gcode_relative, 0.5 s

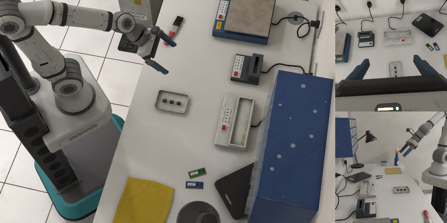R 405 -177 325, 48 -47 -74, -71 -71 -1, 110. Camera -54 -1094 1849, 20 42 -88, 86 -52 -6

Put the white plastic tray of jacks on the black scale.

G91 G1 X0.1 Y-0.3 Z-45.3
